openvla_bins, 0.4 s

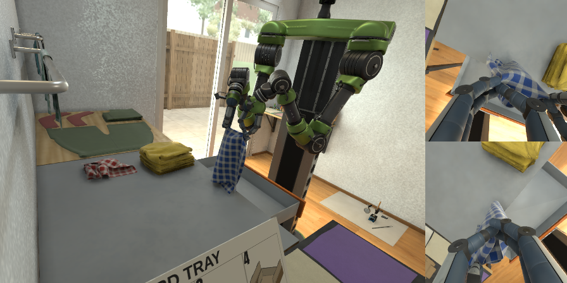R 61 -72 982, -23 95 23, 17 -20 97, 0, tips 0 -4 143, 12 -3 143, -12 2 146. L 143 -36 919, -23 94 24, -83 -32 46, 0, tips 0 8 143, 12 -1 145, -12 -1 145. Base. Camera 1382, 12 -93 -36

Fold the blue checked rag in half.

128 128 128 128 128 128 0 128 128 128 128 128 128 128 128 128 128 128 128 128 128 128 0 128 128 128 128 128 128 128 128 128 107 216 106
